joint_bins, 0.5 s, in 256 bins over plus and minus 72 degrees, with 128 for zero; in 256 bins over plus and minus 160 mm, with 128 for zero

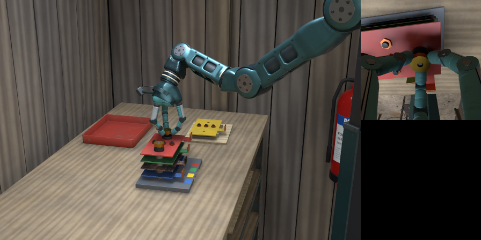R joints 70 43 61 40 -97 106, 322 -478 984, 0 0 -100, -98 -20 0, 23, tips 0 -21 151, 17 10 151, -16 10 151. Torso joints 771. Base. Camera 1003 840 1555, -45 -82 -34, -87 48 0

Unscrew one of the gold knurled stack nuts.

126 116 151 114 148 173 44 128 122 130 137 133 132 119 133 132 128 128 128 128
